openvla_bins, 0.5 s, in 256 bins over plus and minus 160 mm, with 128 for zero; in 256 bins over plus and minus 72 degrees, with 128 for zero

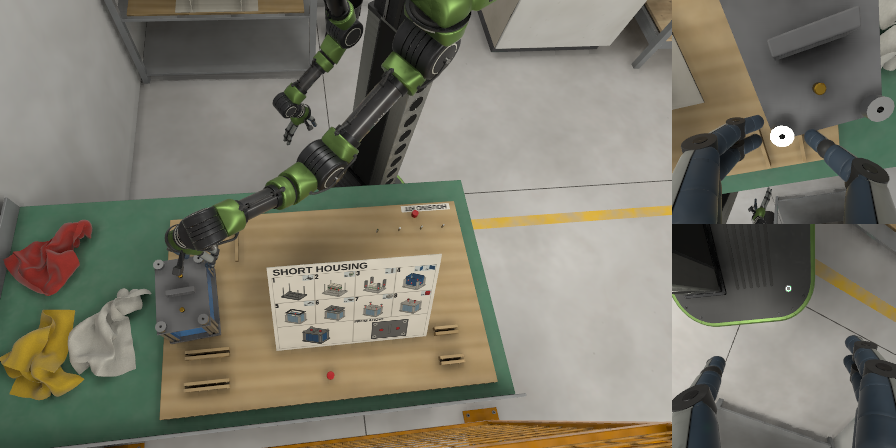R -150 -394 1845, -7 41 91, -78 54 -30, 126, tips 0 -75 146, 12 74 147, -12 74 147. L -358 87 1109, -6 41 91, -98 -21 3, 45, tips 0 31 145, 12 -30 147, -12 -31 146. Base. Camera 2075, 7 -41 -91

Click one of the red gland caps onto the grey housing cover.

128 128 128 128 128 128 255 128 128 128 128 128 128 128 128 128 130 116 101 128 128 128 90 128 128 128 128 128 128 128 128 128 128 128 128
